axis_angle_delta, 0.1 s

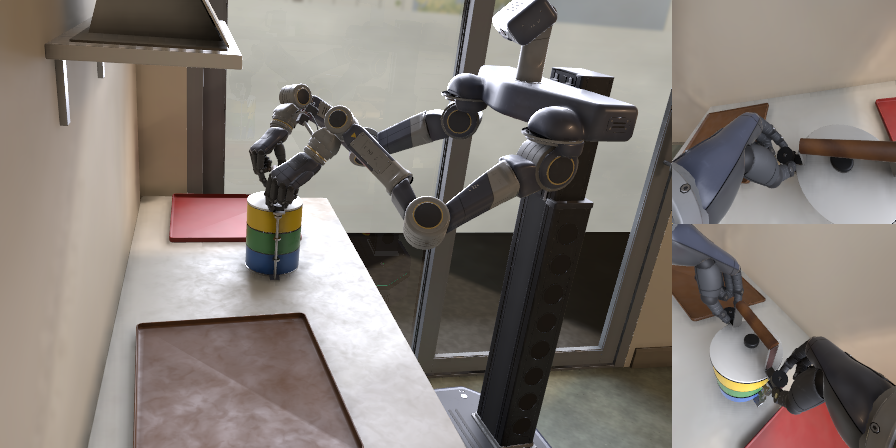R 614 -167 196, -12 23 -97, 90 43 0, 11, tips 15 28 124, 15 65 125, 6 43 71, -9 40 63, -21 39 56. L 624 0 195, 11 -23 -97, -90 -43 0, 10, tips 15 -31 124, 15 -67 125, 7 -44 71, -10 -40 63, -21 -39 57. Base. Camera 888 1340 706, -27 -89 -37, -96 26 9

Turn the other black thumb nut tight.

right position: -0.1 0.1 0.1; rotation: -0.01 0.00 -1.00 25.4; gripper: 0.0; thumb: 0.1 0.8 -0.2; index: 0.1 -0.7 -0.2; middle: 0.0 0.0 -0.2; ring: 0.0 0.0 -0.2; little: 0.0 0.0 -0.2
left position: 0.0 0.0 0.0; rotation: 0.00 0.01 -1.00 25.4; gripper: 0.0; thumb: 0.1 -1.0 -0.3; index: 0.2 1.1 -0.3; middle: 0.0 0.0 -0.2; ring: 0.0 0.0 -0.3; little: 0.1 0.0 -0.2
base: 0.0 0.0 0.0
